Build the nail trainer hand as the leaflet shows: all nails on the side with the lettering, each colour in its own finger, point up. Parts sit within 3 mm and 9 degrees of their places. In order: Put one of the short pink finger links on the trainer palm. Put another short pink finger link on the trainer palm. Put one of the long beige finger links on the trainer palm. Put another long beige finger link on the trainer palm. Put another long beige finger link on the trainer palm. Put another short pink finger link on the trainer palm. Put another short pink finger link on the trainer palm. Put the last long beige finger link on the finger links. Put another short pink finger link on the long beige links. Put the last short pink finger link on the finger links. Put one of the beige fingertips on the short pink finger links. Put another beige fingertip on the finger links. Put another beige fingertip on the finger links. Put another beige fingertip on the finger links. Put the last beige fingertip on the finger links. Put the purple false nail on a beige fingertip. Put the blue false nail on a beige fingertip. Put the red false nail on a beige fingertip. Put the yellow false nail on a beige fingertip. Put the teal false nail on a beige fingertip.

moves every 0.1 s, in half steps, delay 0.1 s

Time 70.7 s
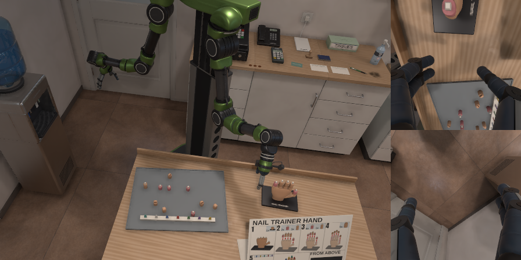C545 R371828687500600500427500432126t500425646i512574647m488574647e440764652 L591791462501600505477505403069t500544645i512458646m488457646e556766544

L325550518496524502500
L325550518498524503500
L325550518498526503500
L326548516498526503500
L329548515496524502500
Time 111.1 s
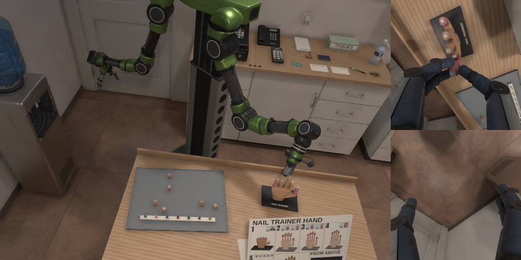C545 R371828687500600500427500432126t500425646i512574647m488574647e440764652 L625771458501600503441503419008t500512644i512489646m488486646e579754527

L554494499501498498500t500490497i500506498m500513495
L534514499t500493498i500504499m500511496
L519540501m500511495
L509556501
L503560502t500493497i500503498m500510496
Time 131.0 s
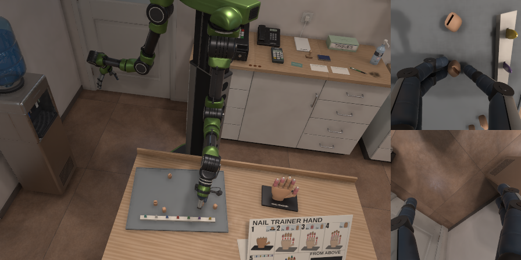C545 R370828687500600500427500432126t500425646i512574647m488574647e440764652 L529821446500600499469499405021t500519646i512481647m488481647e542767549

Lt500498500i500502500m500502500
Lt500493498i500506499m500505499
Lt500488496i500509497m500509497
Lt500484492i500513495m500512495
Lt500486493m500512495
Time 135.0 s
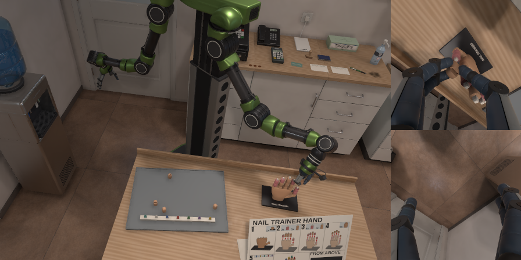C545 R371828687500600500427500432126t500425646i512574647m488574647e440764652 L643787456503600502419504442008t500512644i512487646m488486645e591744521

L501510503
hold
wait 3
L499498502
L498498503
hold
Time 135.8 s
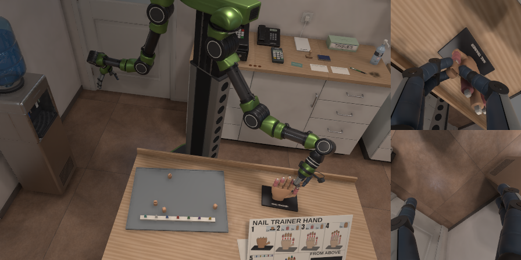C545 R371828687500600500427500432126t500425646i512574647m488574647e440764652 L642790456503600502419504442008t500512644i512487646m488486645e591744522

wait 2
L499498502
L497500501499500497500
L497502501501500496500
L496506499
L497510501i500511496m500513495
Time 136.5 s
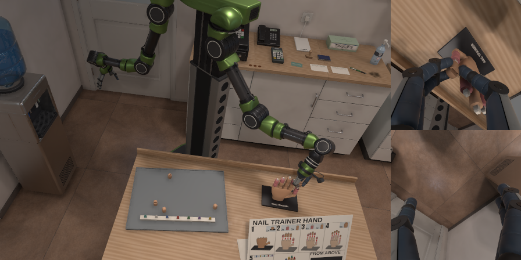C545 R371828687500600500427500432126t500425646i512574647m488574647e440764652 L642791456504600502419505442008t500512644i512487646m488486645e590745522

L497516501499500497500
L501518503
L501518503
L501516503
L501514503
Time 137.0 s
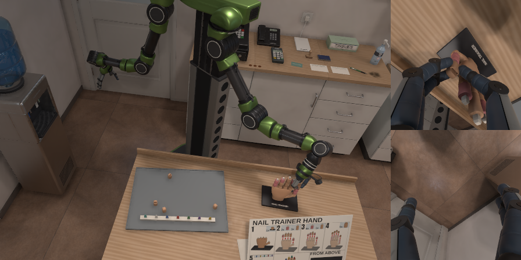C545 R371828687500600500427500432126t500425646i512574647m488574647e440764652 L642794456506600503419506442008t500511644i512487646m488486645e589746522

hold
L501504503
hold
hold
L502500501t500493497i500506498m500507498
L502498501t500500501i500501500m500501500
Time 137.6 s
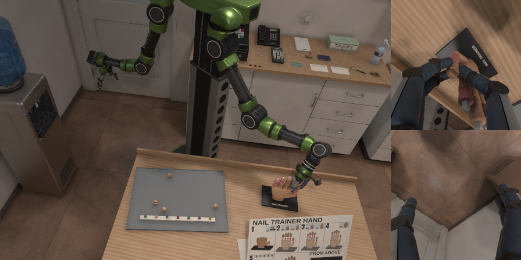C545 R371828687500600500427500432126t500425646i512574647m488574647e440764652 L642796456506600502419506442008t500511644i512487646m488486645e589746523

L501496503t500502500i500499500m500499500
L499488502t500502500i500497500m500497500
L499460502t500503499i500496499m500496499
L500428500t500509500i500491500m500491500
L503398495498500499500t500518501i500483501m500483501
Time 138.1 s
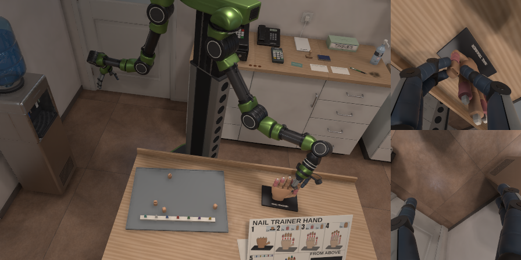C545 R371828687500600500427500432126t500425646i512574647m488574647e440764652 L641792456506600502419506442016t500516644i512483646m488482645e589746522

L506388492494498498500t500524501i500477501m500477501
L502402487491500496500t500521501i500480500
L494428484489502495500m500489500
L479462481487510494500
L463488479484520491500
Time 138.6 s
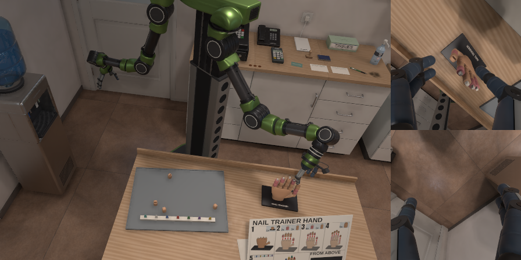C545 R371828687500600500427500432126t500425646i512574647m488574647e440764652 L641772453509600497419505442067t500542646i512458647m488458647e591743520

L441510473481532489500t500501500
L419518466479542485500
L397524456476554481500
L376528448475564476500
L356532444474574470500
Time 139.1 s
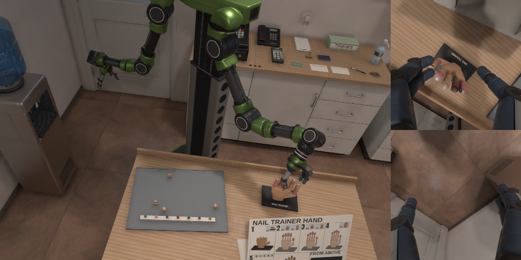C545 R371828687500600500427500432126t500425646i512574647m488574647e440764652 L626775445516596478406508467069t500544646i512457646m488458647e582750522

L343536442475582466500
L335538447478588461500
L332540452482594456500
L329540459487598452500
L328540464489602449500
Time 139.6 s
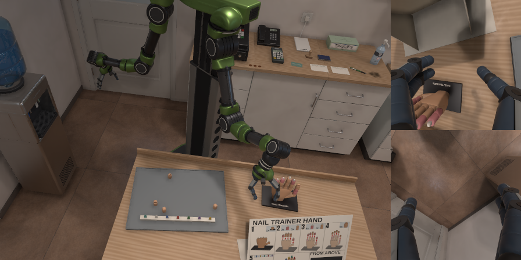C545 R371828687500600500427500432126t500425646i512574647m488574647e440764652 L591783431520585451410536526069t500544646i512457646m488458647e563759526

L327542473494606449500
L325544479496610449500
L324544490502612448500
L323546499506612449500
L323546509511612452500
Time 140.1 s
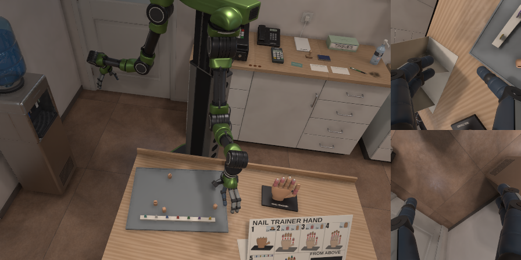C545 R371828687500600500427500432126t500425646i512574647m488574647e440764652 L553792425506578438475561575069t500544646i512457646m488458647e548762529

L325546518516610455500
L326546526520608458500
L330546535523604460500
L333546545527602461500
L340544552531598463500
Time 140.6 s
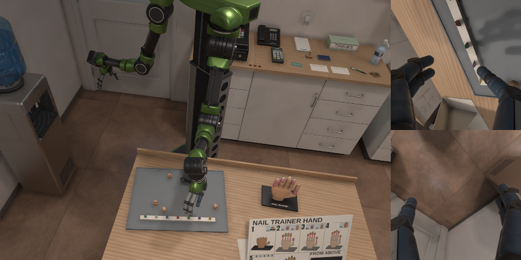C545 R370828687500600500427500432126t500425646i512574647m488574647e440764652 L514803429487587453558545568069t500544646i512457646m488458647e534760526

L351540557534592465500
L364536559536582466500
L387528558535570471500
L408522553533558474500
L434516539526546479500
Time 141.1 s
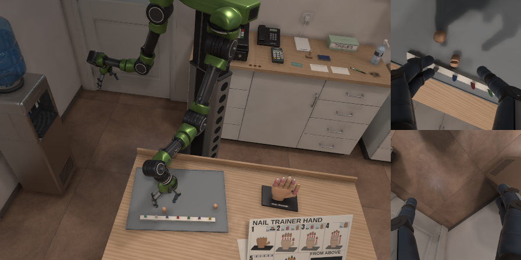C545 R370828687500600500427500432126t500425646i512574647m488574647e440764652 L483812442492599486596512524069t500544646i512457646m488458647e518754520

L450510526520534485500
L466506513514524490500
L478504504508516496500
L488502499504510498500
L495500497
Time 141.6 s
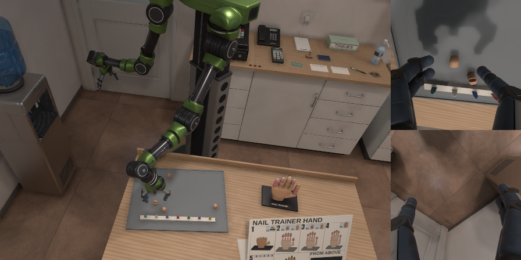C545 R370828687500600500427500432126t500425646i512574647m488574647e440764652 L473814446500600500600500503069t500544646i512457646m488458647e507747515

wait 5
L504500501
hold
hold
hold
L504506501500496500500t500496500i500504500m500504500
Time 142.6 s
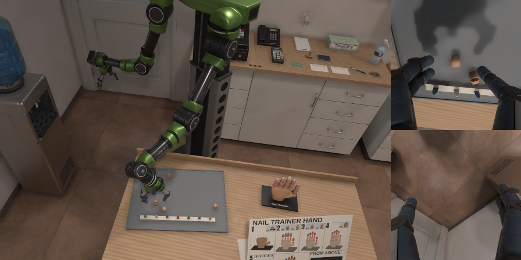C545 R370828687500600500427500432126t500425646i512574647m488574647e440764652 L473814446500600500600500502069t500544646i512457646m488458647e507746514

L504514501500492500500t500488500i500512500m500512500
L504524501500488500500t500488500i500512500m500512500
L504528501499486502500t500488500i500512500m500512500
L504528501t500488500i500512500m500512500
L504524501t500487500i500512500m500512500
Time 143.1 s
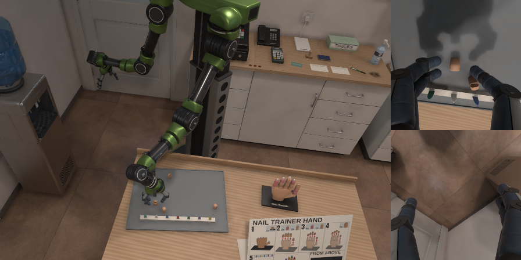C545 R370828687500600500427500432126t500425646i512574647m488574647e440764652 L473819446500600500600500509042t500530646i512470647m488471647e506745513

L503518502500498500500t500487500i500512500m500512500
Lt500494500i500512500m500511500
L502504501t500494500i500505500m500506500
Li500505500m500505500
Lt500494498i500503499m500504499
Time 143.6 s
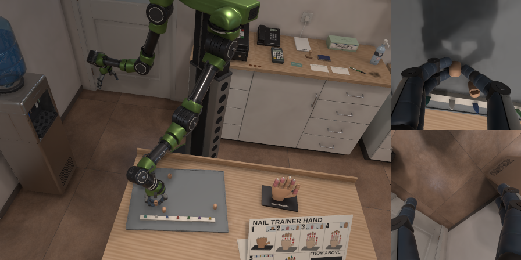C545 R370828687500600500427500432126t500425646i512574647m488574647e440764652 L473822446500600500599500510014t500516646i512485647m488485647e506744512

Lt500490496i500507498m500507497
Lt500488494i500508496m500509496
Lt500491496i500507497m500507497
Li500507497m500507497
L502496501t500490497i500509497m500509497
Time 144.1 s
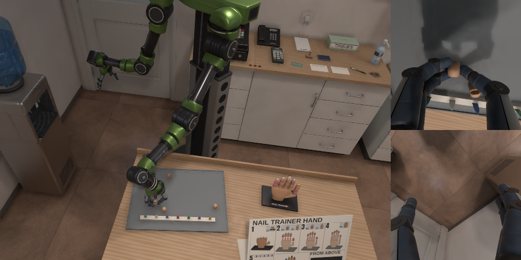C545 R370828687500600500427500432126t500425646i512574647m488574647e440764652 L473822446500600500599500510010t500513644i512486646m488487646e505743512

L502484501t500488496i500511496m500511496
L502470501t500488495
L501456498497502501500i500510496m500510496
L503450495496504502500t500490496i500509497m500509497
L510456492496504502500
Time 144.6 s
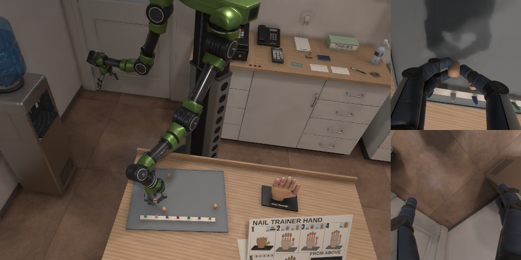C545 R370828687500600500427500432126t500425646i512574647m488574647e440764652 L473817446500600499600500510009t500513645i512486646m488487646e506745513

L521466490496504502500t500491497m500508497
L541476494496506502500t500492497i500508497
L559482495495508504500
L588478495496508502500t500492497m500507497
L612472497496508502500t500493497i500507497
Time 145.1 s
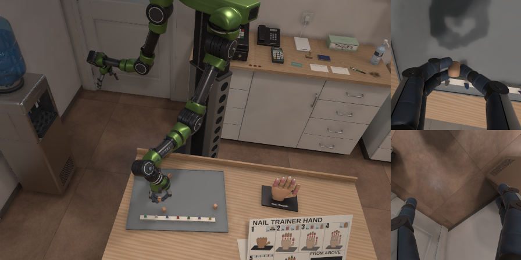C545 R370828687500600500427500432126t500425646i512574647m488574647e440764652 L480810444497600496600503505009t500513645i512486646m488487646e511750517

L639466503497508498500
L656462510499508497500
L670458518502508497500t500491497
L677456525505506496500t500490496i500508497m500508497
L681458530507504497500t500489496i500509497
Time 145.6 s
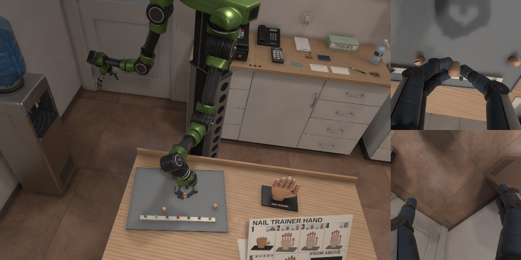C545 R371828687500600500427500432126t500425646i512574647m488574647e440764652 L512802446497600495600503499010t500513645i512486646m488487646e527759526

L680458532507502497500
L679458529506504499500t500490496
L678456524506506499500
L680456517503508499500
L681456513501508498500
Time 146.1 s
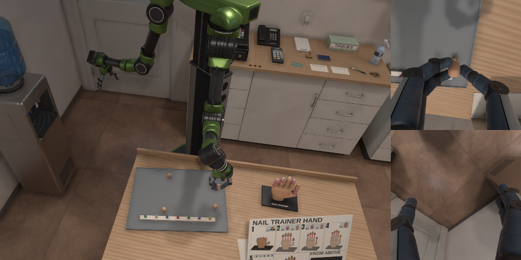C545 R371828687500600500427500432126t500425646i512574647m488574647e440764652 L551793453497600500600503496009t500513645i512486646m488487646e540764535

L681458513501508498500
L681456513501508498500t500491497i500508497
L681456513500510500500
L679456512500510500500
L672460512500510500500m500507497
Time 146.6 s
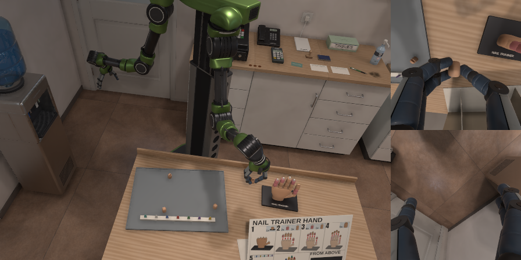C545 R371828687500600500427500432126t500425646i512574647m488574647e440764652 L589784456497600501599504489009t500513645i512486646m488487646e551763533

L660462511498508499500
L641466510498506499500t500492497m500507498
L621468508498506499500i500507497
L595474507
L571480506500504500500t500493497
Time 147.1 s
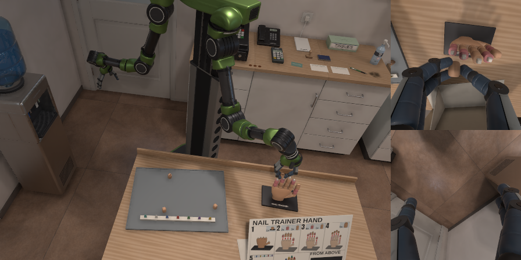C545 R371828687500600500427500432126t500425646i512574647m488574647e440764652 L621776459496600501599504483010t500513645i512486646m488487647e565759527

L548488504
L531492504i500507498m500506498
Lm500506497
Lt500492497m500507497
L503498502
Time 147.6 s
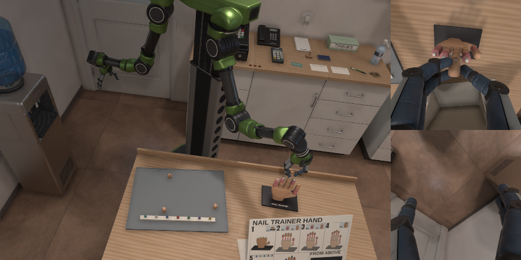C545 R371828687500600500427500432126t500425646i512574647m488574647e440764652 L630774459496600501598504482010t500514645i512486646m488487646e570756525

Lt500491497i500508497
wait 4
L499500502
L498500503t500493497i500507497
hold
hold
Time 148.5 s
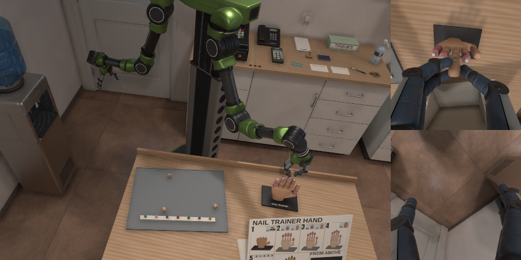C545 R371828687500600500427500432126t500425646i512574647m488574647e440764652 L630774459496600501598504482010t500514645i512486646m488487646e570756525

hold
L501498503500502500500t500490496i500508497
Lm500508497
L502502504499504502500
L503508502499504502500i500509497
L502512504499504502500
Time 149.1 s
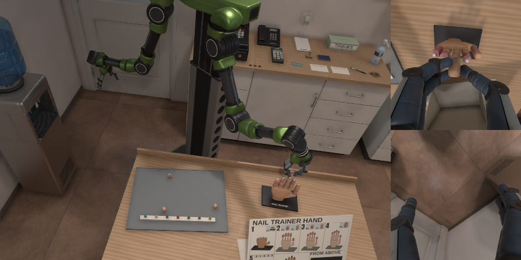C545 R371828687500600500427500432126t500425646i512574647m488574647e440764652 L629774459496600501598504481009t500514645i512487646m488487646e570756525

L501516503
L501518503
L501518503
L502516501
L502512501
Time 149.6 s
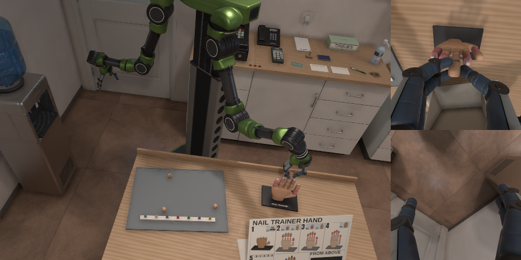C545 R371828687500600500427500432126t500425646i512574647m488574647e440764652 L629778460495600501598505479009t500514645i512487646m488487646e569757527

L502508501
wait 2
L501498503t500493498i500506498m500506498
Lt500498499i500502499m500502499
L502496501t500501500i500499500m500499500
L502492501t500502500i500498500m500498500
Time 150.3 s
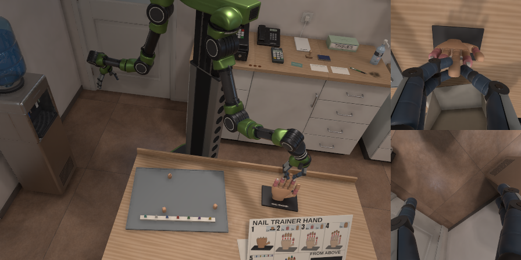C545 R371828687500600500427500432126t500425646i512574647m488574647e440764652 L629779460495600501598505479010t500514645i512486646m488487646e569757527

L502476501t500503500i500497500m500497500
L501460503t500504500i500496500m500496500
L498450503t500512500i500488500m500487500
L494450505t500519500i500481500m500480500
L483464507500502500500t500523500i500477500m500476500
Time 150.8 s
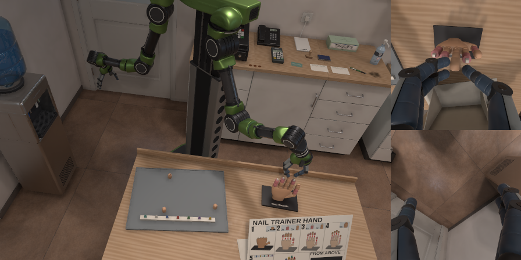C545 R371828687500600500427500432126t500425646i512574647m488574647e440764652 L629774460495600500598505479023t500520645i512480646m488481646e570756526

L467478509t500517500
L445492513500504500500i500490500
L421496519500506500500
L395500522500508500500
L374500527500510500500
